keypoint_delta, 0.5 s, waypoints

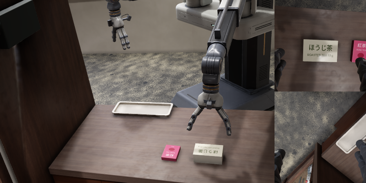R -174 597 1682, 0 100 0, 47 0 -88, 126, tips 0 -75 146, 12 74 147, -12 74 147. L 171 762 1056, -11 97 -22, -95 -5 30, 126, tips 0 75 146, 12 -73 147, -12 -73 147. Camera 1331, -7 47 88, 99 14 0

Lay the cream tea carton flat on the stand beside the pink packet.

R500500500500500500500500500 L505452517504501498495500501t500500500i500499500m500499500
